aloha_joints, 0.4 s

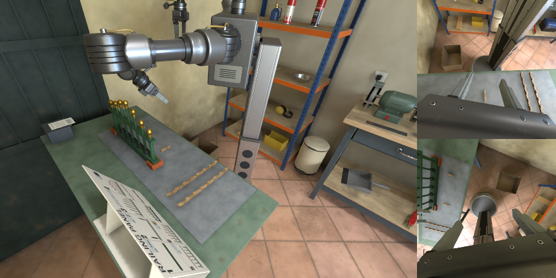R joints 156 17 -125 130 -41 41 -159, 361 -139 506, 0 0 -100, 0 -100 0, 110. L joints 94 51 -103 122 -61 34 29, 338 209 290, -48 -45 -75, -68 73 0, 59. Torso joints 909. Base. Camera -37 1026 710, 14 -79 -60, -98 -21 6
[1.632, 0.887, -1.806, 2.130, -1.062, 0.589, 0.503, 0.54, 2.720, 0.304, -2.185, 2.263, -0.715, 0.724, -2.776, 1.00, 0.909, 0.000, 0.000, 0.000]

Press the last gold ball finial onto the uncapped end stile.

done
